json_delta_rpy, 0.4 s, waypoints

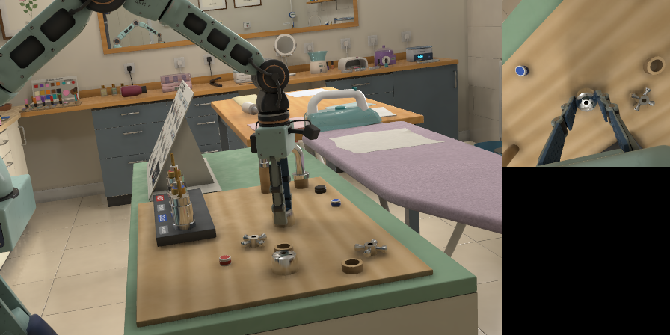R 615 -3 41, 0 0 -100, -44 -90 0, 44. Base. Camera 365 -1171 436, 16 96 -24, 98 -19 -10

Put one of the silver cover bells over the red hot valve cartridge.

{"arm": {"position": {"x": -2.3, "y": 2.7, "z": 4.0}, "rotation": {"roll": 0.5, "pitch": 0.0, "yaw": -0.4}, "grip": 0.27}, "base": {"forward": -0.1, "left": 0.2, "turn_left": 0.0}}
